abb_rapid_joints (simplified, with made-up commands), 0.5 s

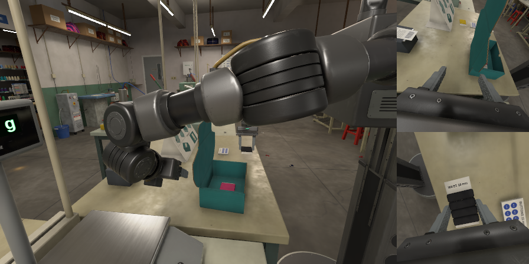R joints 68 56 -96 120 -61 -15 56, 384 -283 60, 0 26 -97, 100 1 0, 59. L joints 82 40 -101 55 -54 57 24, 612 274 185, -6 -82 -58, -100 7 0, 76. Torso joints 806. Base. Camera 418 744 454, 22 -93 -28, -98 -22 -3
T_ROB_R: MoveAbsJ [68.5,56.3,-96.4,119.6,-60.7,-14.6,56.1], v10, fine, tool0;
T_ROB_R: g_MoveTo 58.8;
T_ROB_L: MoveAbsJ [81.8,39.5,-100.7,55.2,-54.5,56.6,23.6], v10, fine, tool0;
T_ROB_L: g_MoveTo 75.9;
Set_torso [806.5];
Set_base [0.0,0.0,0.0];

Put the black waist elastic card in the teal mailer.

T_ROB_R: MoveAbsJ [76.5,33.7,-94.7,117.0,-68.9,-14.1,81.5], v300, fine, tool0;
T_ROB_R: g_MoveTo 47.8;
T_ROB_L: MoveAbsJ [81.8,39.6,-100.7,55.3,-54.5,56.6,23.5], v10, fine, tool0;
Set_base [-0.1,0.0,0.0];
